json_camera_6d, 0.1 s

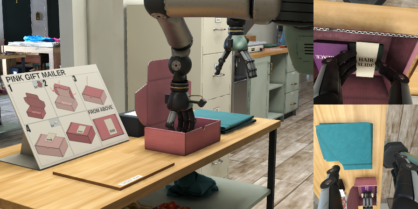R 305 -125 1918, 0 98 18, 83 10 -55, 126, tips 0 -75 145, 23 74 147, 0 74 147, -23 74 147. L 73 100 1635, -1 98 18, -57 14 -81, 44, tips 0 32 145, 23 -30 146, 0 -30 147, -23 -30 147. Camera 433, 0 -98 -18
{"right": {"position": [0.305, -0.125, 1.918], "rotation": [0.555, -0.154, 0.817, 0.832, 0.098, -0.547], "gripper": 0.126, "thumb": [0.000, -0.075, 0.145], "index": [0.023, 0.074, 0.147], "middle": [0.000, 0.074, 0.147], "ring": [-0.023, 0.074, 0.147]}, "left": {"position": [0.073, 0.100, 1.635], "rotation": [0.819, 0.111, -0.562, -0.573, 0.140, -0.807], "gripper": 0.044, "thumb": [0.000, 0.032, 0.145], "index": [0.023, -0.030, 0.146], "middle": [0.000, -0.030, 0.147], "ring": [-0.023, -0.030, 0.147]}}

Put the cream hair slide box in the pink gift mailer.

{"right": {"position": [0.305, -0.125, 1.918], "rotation": [0.555, -0.154, 0.817, 0.832, 0.097, -0.547], "gripper": 0.126, "thumb": [0.000, -0.075, 0.145], "index": [0.023, 0.074, 0.147], "middle": [0.000, 0.074, 0.147], "ring": [-0.023, 0.074, 0.147]}, "left": {"position": [0.073, 0.100, 1.635], "rotation": [0.819, 0.111, -0.563, -0.574, 0.141, -0.807], "gripper": 0.045, "thumb": [0.000, 0.033, 0.145], "index": [0.023, -0.031, 0.146], "middle": [0.000, -0.031, 0.147], "ring": [-0.023, -0.031, 0.147]}}
